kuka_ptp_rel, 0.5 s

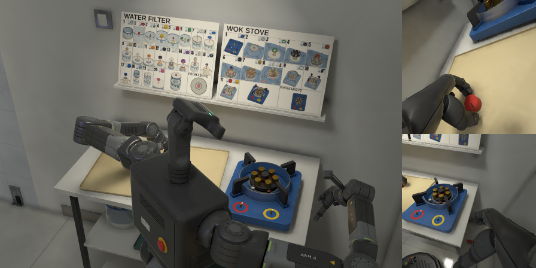R joints 81 52 -76 97 -76 60 -163, 477 -136 201, -35 36 -87, 83 55 -11, 96, tips 15 -12 123, 21 106 124, 4 106 125, -13 107 122, -28 104 102. L joints 107 107 -128 98 103 -33 -33, 316 554 29, 0 0 -100, -97 22 0, 47, tips 15 -16 124, 23 -78 126, 6 -78 125, -10 -41 66, -21 -39 59. Torso joints 301. Base. Camera -543 -887 1309, 48 68 -56, 82 -57 0

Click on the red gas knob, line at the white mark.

L: GRIP(16.9)
L: SET_thumb({thumb_x 0.0, thumb_y -13.8, thumb_z 0.1})
L: SET_index({index_x 0.1, index_y 16.6, index_z 0.1})
L: SET_middle({middle_x 0.0, middle_y 14.7, middle_z 0.1})
